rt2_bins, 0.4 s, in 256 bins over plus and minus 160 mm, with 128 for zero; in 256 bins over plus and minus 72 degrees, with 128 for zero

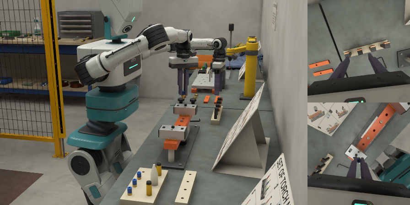R 356 98 208, -1 -1 -100, -82 -57 1, 14. L 470 428 137, 0 0 -100, -3 -100 0, 75. Base. Camera 774 -1536 649, -31 91 -28, 95 32 -1

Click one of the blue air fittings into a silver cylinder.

0 134 146 114 128 128 128 255 128 128 128 128 128 128 106 128 128 128
